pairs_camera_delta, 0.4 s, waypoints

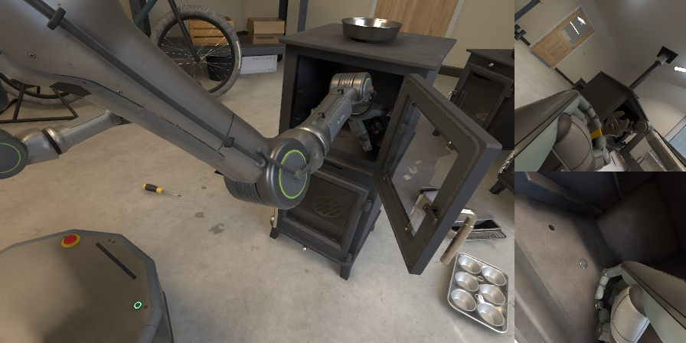R 319 -72 810, 37 81 46, 40 -59 70, 3, tips 11 40 127, 31 69 130, 8 53 87, -12 49 78, -25 48 71. L -159 -193 800, 81 37 -46, -58 60 -55, 4, tips 20 -39 129, 22 -68 131, 8 -53 74, -12 -52 66, -26 -50 60. Camera 921, 3 -81 -59

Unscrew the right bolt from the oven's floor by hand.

R: position x=+0 y=+0 z=+0 grip=-2 thumb thumb_x=+11 thumb_y=+3 thumb_z=-2 index index_x=-8 index_y=-3 index_z=-2 middle middle_x=+0 middle_y=+0 middle_z=+0 ring ring_x=+0 ring_y=+0 ring_z=+0 little little_x=+0 little_y=+0 little_z=+0 | L: position x=+0 y=+0 z=+0 grip=-4 thumb thumb_x=+4 thumb_y=-24 thumb_z=-14 index index_x=+6 index_y=+23 index_z=-17 middle middle_x=+0 middle_y=+1 middle_z=+1 ring ring_x=+0 ring_y=+0 ring_z=+0 little little_x=+1 little_y=+1 little_z=+1
